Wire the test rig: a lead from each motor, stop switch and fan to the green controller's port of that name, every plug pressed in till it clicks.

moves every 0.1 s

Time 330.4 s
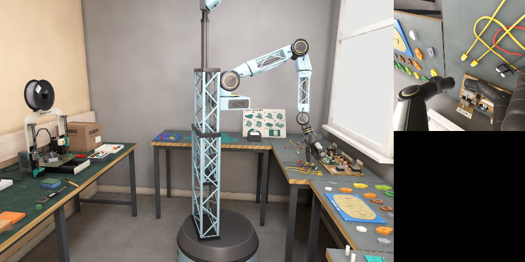C512 R695636654531586460506540591017t500479658i530625657m500519660r470625657e668465713

R500503500
R499508500
R499513501
R500514501
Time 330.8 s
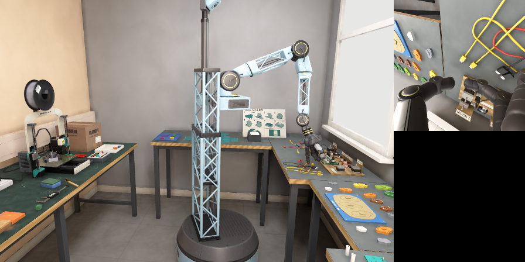C512 R694640654531586460506540591017t500479658i530625657m500519660r470625657e670468714

R501512501
R500509501
R499505498
R497502491
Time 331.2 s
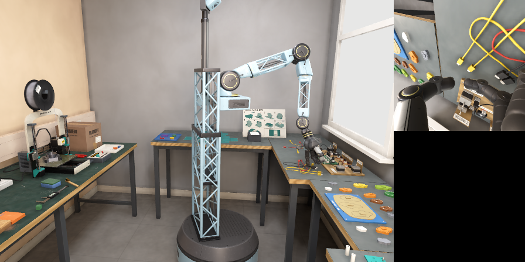C512 R694644654531586460506540591017t500479658i530625657m500519660r470625657e671472713

R495501483e500501482
R494500479e499500477
R495499482e499500480
R496496490e498496489
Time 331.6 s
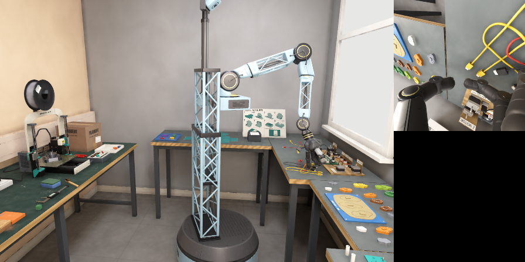C512 R692644646531586460506540591017t500479658i530625656m500519660r470625657e671472705

R499492497e497493497
R500485500e495487502
R500481500e493483503
R500485500e494486502
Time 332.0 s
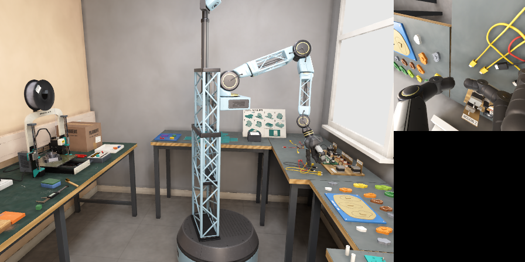C512 R692638646531586460506540591017t500479658i530625657m500519660r470625657e669467705

R500491500e496492501
R500496500e499497501
Re500499500
hold
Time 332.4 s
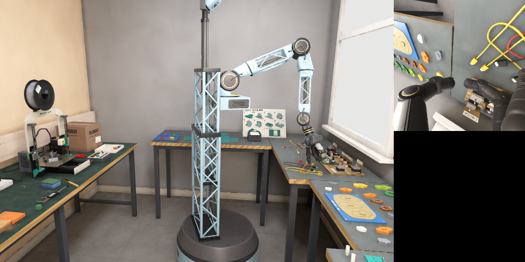C512 R692636646531586460506540591017t500479658i530625657m500519660r470625657e668464705

hold
R499501511
R499502524e501502523
R498502538e501503536
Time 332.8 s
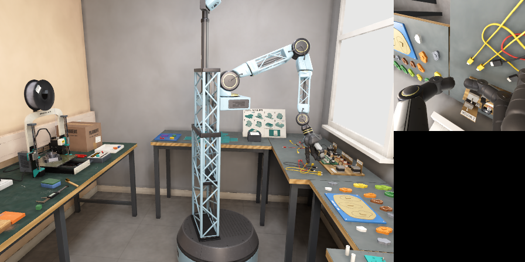C512 R692636650531586460506540591017t500479658i530625657m500519660r470625657e668465710

R498503546499500500500e500503544
R497503548
R497503546
R498503538
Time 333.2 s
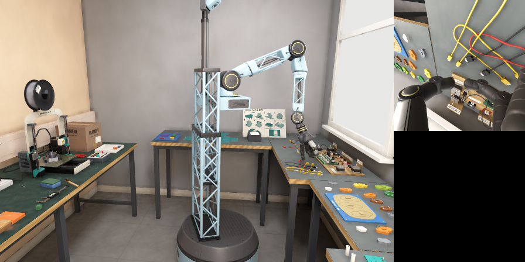C512 R691637670531586459506541591017t500479658i530625657m500519660r470625657e667466729

R499502527
R499501514
hold
hold
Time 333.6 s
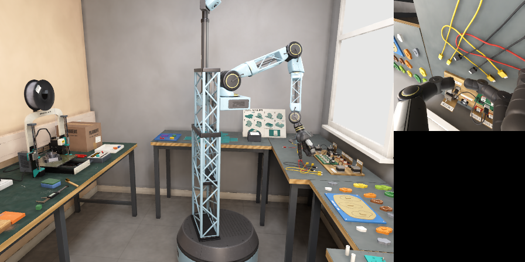C512 R690638677531586459506541591017t500479658i530625657m500519660r470625657e666467737

hold
R501506500
R501512500
R501514500500500499500e506513494
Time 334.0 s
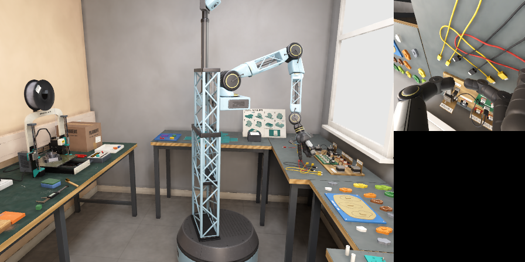C512 R690640677531586459506541591017t500479658i530625657m500519660r470625657e667469737

R501512500
R500509500
R501506500
R505503500
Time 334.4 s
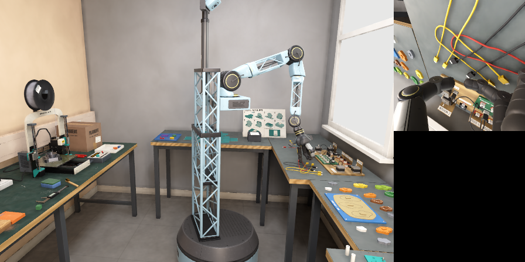C512 R691645677532586459506541591017t500479658i530625657m500519660r470625657e669473736

R510501500
R514500500
R515499500
R509497500
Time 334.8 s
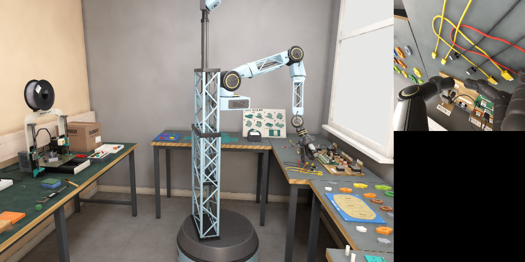C512 R696645677532586459506541591017t500479658i530625657m500519660r470625657e669474737

R503493500
R500487500
R500482500
R500484499
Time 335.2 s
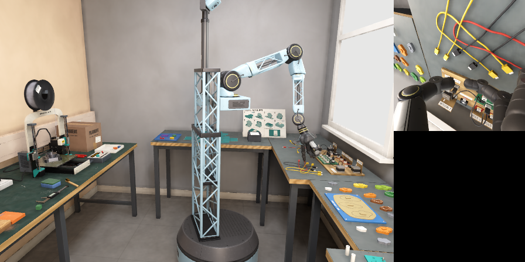C512 R697640677532586459506541591017t500479658i530625657m500519660r470625657e667469738

R499489499
R500495500
hold
hold
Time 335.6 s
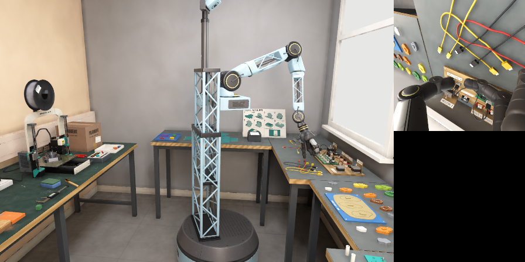C512 R697637677532586459506541591017t500479658i530625657m500519660r470625657e666467738

hold
R497502496505504496500t500498500m500502500
R494504492510508491500e507493449
R493505488514511488500m500501500e506495440
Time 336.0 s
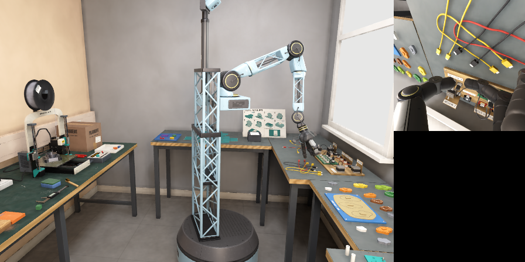C512 R696638676535586463514534593020t500478658i530625657m500521660r470625657e667465729

R493505489517513488500e504497438
R493505490519517490500e500496438
R492505488522521493500e496494438
R492506488522524499500e491491438
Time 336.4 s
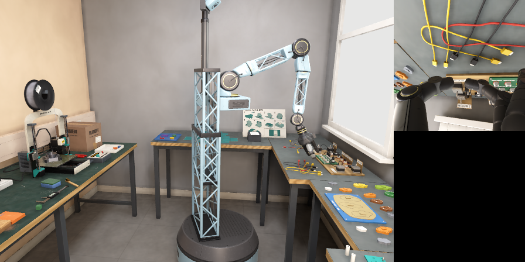C512 R693640672540589477541506591021t500477658i530625657m500521660r470625657e668464705

R493505488520525506500
R495508489516525511500
R498511492513524515500
R500513497509519515500
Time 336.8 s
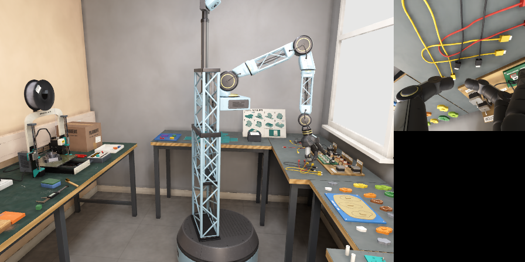C512 R690644668520597487571495570021t500477658i530625657m500521660r470625657e664462687

R501515500505512511500
R500513500502506506500
hold
hold
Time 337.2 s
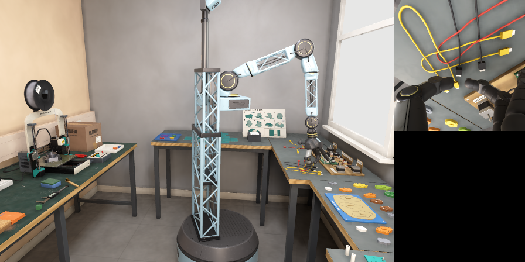C512 R690649667508599489579500561021t500477658i530625657m500521660r470625657e667466688

R499499500500500500500
hold
R500508500501501499500
R499520500502502496500
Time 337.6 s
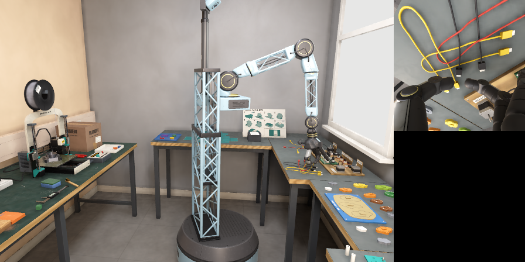C512 R690650667509599490580499560021t500477658i530625657m500521660r470625657e667467687

R499525499502502496500
R500522498
R500514500
hold
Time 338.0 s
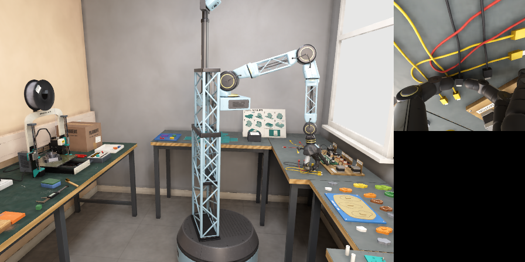C512 R690659667512599491581495559021t500477657i530625657m500521660r470625657e669475681

hold
Rt500502501m500498500
R500501501t500505501m500495500
hold
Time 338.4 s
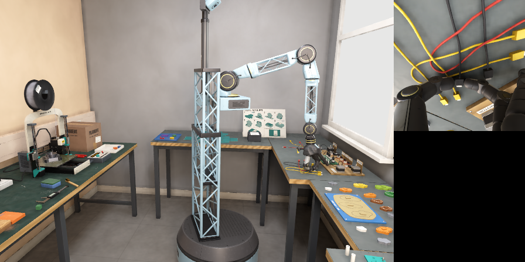C512 R690659667512599491581495559017t500479657i530625657m500519660r470625657e669475681

Rm500495500
Rt500499500m500499499
Rt500502499i500497503m500494497r500498501
Rt500505498i500493506m500490495r500494505
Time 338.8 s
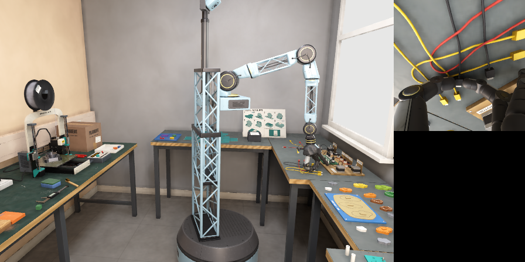C512 R690659667512599491581496559013t500480657i530625657m500517660r470624658e669475681

Rt500507497i500493506m500487494r500493506
Rt500507497i500492506r500492506
Ri500492506r500492506
Rt500508497i500492506r500492506
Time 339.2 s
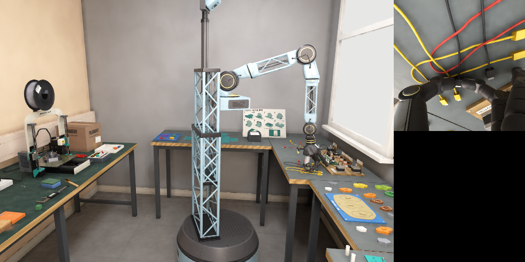C512 R690659667512599492581495559010t500481657i530615665m500514659r470617663e669475681

Ri500492505r500492506
R499500499i500492505m500488494
R499497499i500492505r500492506
R499493499500500501500i500492505r500492505
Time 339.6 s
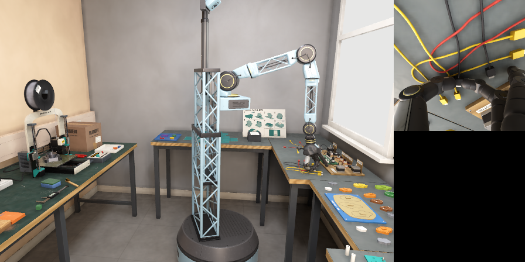C512 R690658668513599492580494559010t500481657i530609669m500515660r470613666e668474680

R499485500i500492505r500492505
R500479500i500492504r500493504
R501485500r500493504
Ri500496502m500489495r500494503
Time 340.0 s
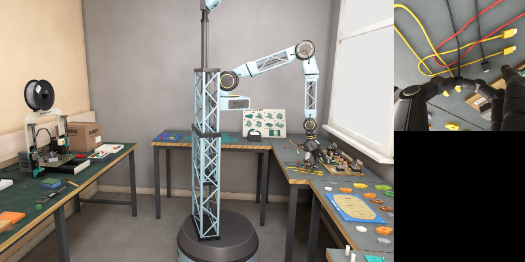C512 R690652667512599492580495559010t500481657i530599675m500515660r470604672e666468681

R500500500
Ri500498501r500497501
Ri500499500m500488494r500497501
hold
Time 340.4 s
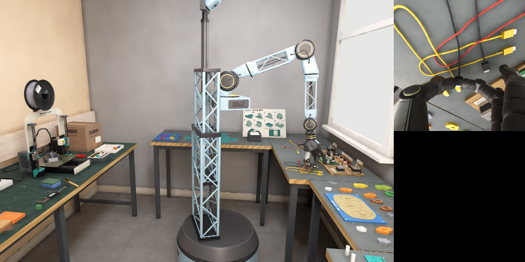C512 R690652667512599492580495559010t500481657i530596676m500515660r470598675e666468681

R495500498503503500500
R486500495507508499500
R479500492509511498500
R476500492511517498500e475501439
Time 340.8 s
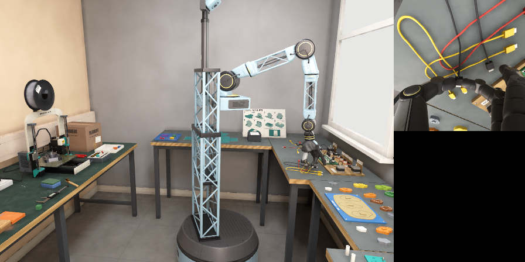C512 R685652666513599498586490550010t500481657i530597675m500515660r470597675e661468668

R473501494513524499500e472502440
R471501496509530501500e480502461
R468501499501534503500e499499500
R476501502495531504500e515497531
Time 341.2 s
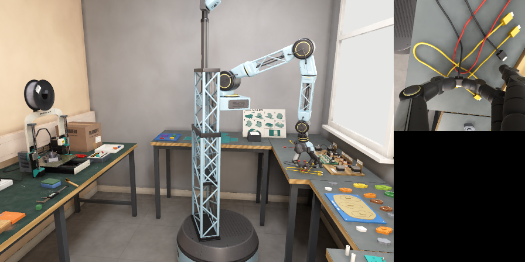C512 R673652664513599503599487509010t500481657i530597675m500515660r470597675e655468654

R490500502491522503500e523498550
R500499498489516503500e525499559
R503499497488515503500
R505507499489513503500e524511560
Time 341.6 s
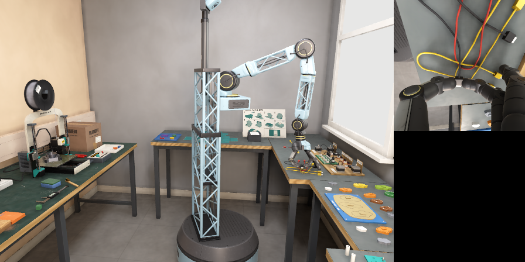C512 R670652663507599487598490481010t500481657i530597675m500515660r470597675e664467675

R507518499491509502500m500489494e522524549
R506519498494505501500t500503499m500494498e517523535
R503510499t500499500m500499500e508512518
Rm500501500e503503508
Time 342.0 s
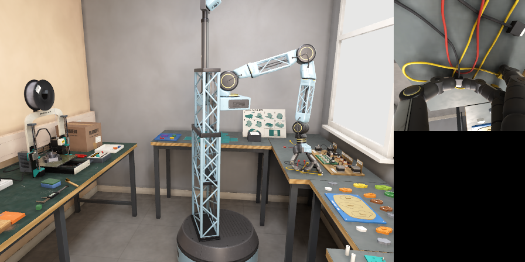C512 R672657663505597477596489473011t500481658i530597675m500515661r470597675e670474688

hold
Rt500499500m500501499
Rt500498500m500501499
Rt500494500i500503499m500506499r500503498
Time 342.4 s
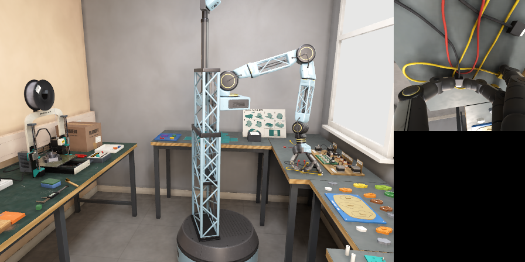C512 R672658663505597477596489473014t500479657i530597675m500517660r470597675e670475688

Rt500493500i500512494m500507499r500514492
Rt500496500i500518490m500505500r500517490
Rt500499500i500522485r500515490
Ri500515489m500500501r500512492
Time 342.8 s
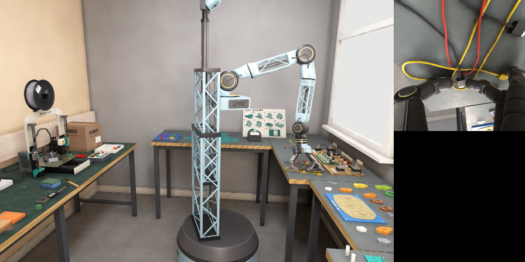C512 R672658663504597477596490474025t500474657i530615665m500523660r470613666e670475689

Ri500509492r500509493
R500497500m500499500r500507495
R500492500i500503497r500505496
R500485500i500503497
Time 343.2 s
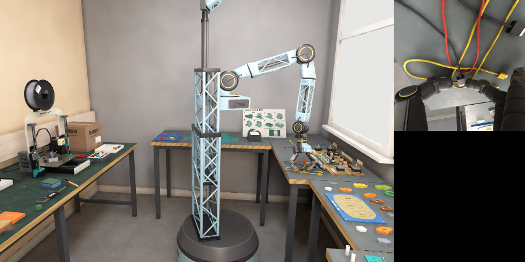C512 R672656663504597477596490474025t500475657i530620661m500523660r470623658e670473690

R500479501i500503497
R500477501i500503497
R500478500i500503497
R500484499i500503497
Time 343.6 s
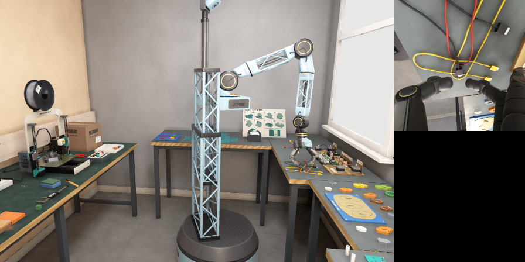C512 R672647663504597477596490474025t500475657i530619662m500523660r470624657e667465693

R500493500
Ri500506495
hold
hold
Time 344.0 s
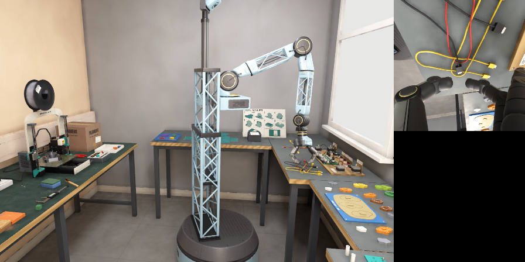C512 R672646663504597477596490474025t500475657i530622660m500523660r470624657e666463694

R503498502500495499500m500499500
R509495506501488498500t500503499i500499500m500496498r500498502
R514493510502481498500t500502500i500501499m500499500r500501499
R516493511502474498500i500500499m500497499r500499500
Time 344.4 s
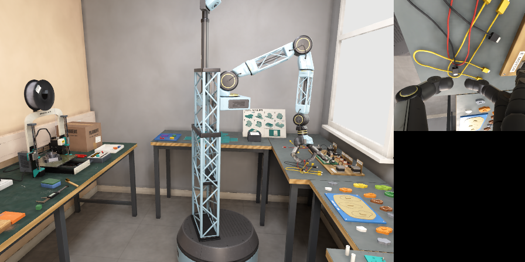C512 R676644665510597480599488489021t500476657i530623658m500520659r470624658e665461690

R518494513502469497500t500504499i500495504m500494498r500497503
R518496513501467497500t500500501i500501499m500501501r500503497
R518498512500467497500r500505496
R519499513499468498500e496501485
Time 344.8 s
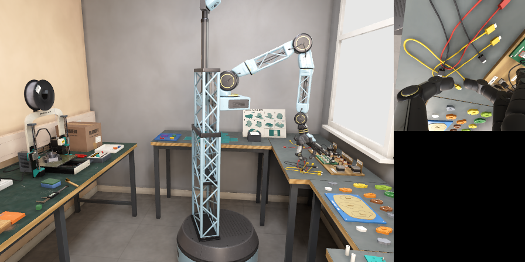C512 R684642671521597488592485536019t500477658i530623658m500520660r470624658e662459683

R520500514498468500500t500499500r500501499
R521501515497467501500
R524503517496468503500r500502498
R526506518496471505500
